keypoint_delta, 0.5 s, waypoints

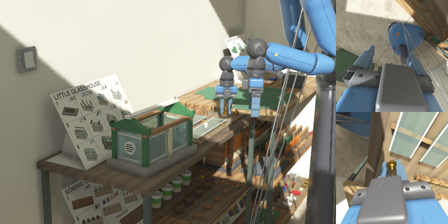R 274 679 2373, 0 100 0, -100 0 -1, 25. L 314 519 1835, 0 100 0, 8 0 100, 94. Base. Camera 734, 0 28 96, 100 -1 0

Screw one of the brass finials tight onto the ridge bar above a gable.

R411412371474499510529499491 L500500500 B500500500
